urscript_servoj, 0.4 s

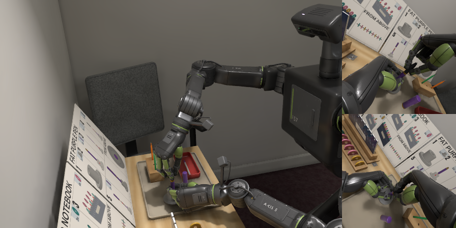R joints 98 22 -96 90 -110 61 -129, 556 7 105, -1 1 -100, 90 43 0, 4, tips 15 35 125, 24 53 126, 7 56 126, -10 40 66, -21 39 59. L joints 45 38 -67 107 -8 -32 146, 552 10 56, 33 -90 -27, -94 -34 -1, 0, tips 15 -39 123, 16 -60 124, 7 -45 63, -10 -43 56, -22 -42 51. Torso joints 297. Base. Camera 721 919 723, -17 -90 -41, -97 22 -7
servoj([1.7081, 0.3756, -1.6752, 1.5739, -1.9215, 1.0573, -2.2569]) # right
rq_move(243) # right
set_thumb([0.015, 0.035, 0.125]) # right
set_index([0.024, 0.053, 0.126]) # right
set_middle([0.007, 0.056, 0.126]) # right
set_ring([-0.010, 0.040, 0.066]) # right
set_little([-0.021, 0.039, 0.059]) # right
servoj([0.7849, 0.6701, -1.1757, 1.8665, -0.1345, -0.5637, 2.5416]) # left
rq_move(255) # left
set_thumb([0.015, -0.039, 0.123]) # left
set_index([0.016, -0.060, 0.124]) # left
set_middle([0.007, -0.045, 0.063]) # left
set_ring([-0.010, -0.043, 0.056]) # left
set_little([-0.022, -0.042, 0.051]) # left
set_torso([0.297])
set_base([0.000, 0.000, 0.0000])

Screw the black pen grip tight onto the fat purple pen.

servoj([1.7408, 0.1274, -1.7164, 1.4348, -2.0254, 1.5643, -1.4062]) # right
rq_move(255) # right
set_thumb([0.017, 0.051, 0.119]) # right
set_index([0.022, 0.047, 0.122]) # right
set_middle([0.006, 0.048, 0.122]) # right
set_ring([-0.010, 0.040, 0.061]) # right
set_little([-0.020, 0.040, 0.056]) # right
servoj([0.7831, 0.6695, -1.1755, 1.8644, -0.1366, -0.5617, 2.5420]) # left
set_thumb([0.021, -0.075, 0.102]) # left
set_index([0.028, -0.011, 0.088]) # left
set_little([-0.022, -0.042, 0.050]) # left
set_torso([0.299])
set_base([0.000, 0.000, 0.0001])
